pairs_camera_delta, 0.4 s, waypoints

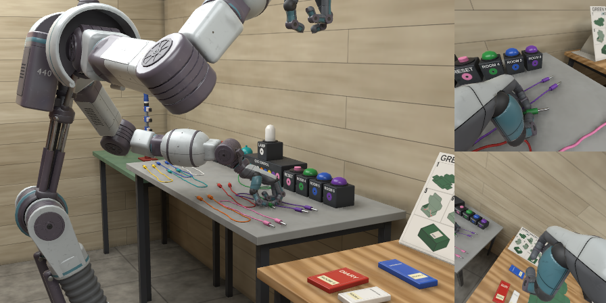R 193 -281 1366, 0 98 18, 89 -8 45, 10, tips 24 37 133, 26 80 135, 9 54 93. L 152 198 2054, 16 95 -29, -92 4 -38, 0, tips 24 -44 133, 27 -74 135, 9 -54 93. Base. Camera 553, -1 -98 -17

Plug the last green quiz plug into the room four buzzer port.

R: position x=+0 y=+0 z=+0 grip=-1 thumb thumb_x=+0 thumb_y=+0 thumb_z=+0 index index_x=+0 index_y=+0 index_z=+0 middle middle_x=+0 middle_y=+0 middle_z=+0 | L: position x=-1 y=+2 z=-1 rotation rx=-0.1 ry=+0.0 rz=+0.4 grip=-1 thumb thumb_x=+1 thumb_y=-8 thumb_z=-4 index index_x=+2 index_y=+9 index_z=-4 middle middle_x=+0 middle_y=+1 middle_z=-4
